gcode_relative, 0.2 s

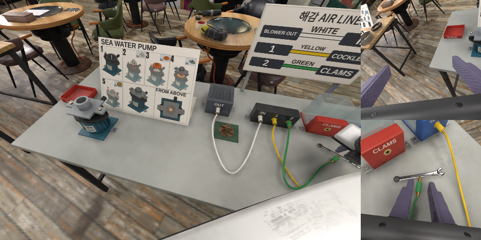R 206 -612 67, 14 -58 -80, -97 -23 0, 30. L 361 470 366, 85 11 -51, -4 -96 -27, 128. Base. Head -17 50. Camera 143 -22 521, 61 -18 -77, -29 -96 0

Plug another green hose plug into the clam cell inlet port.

T1 G91 G1 X1.1 Y-2.3 Z-11.1
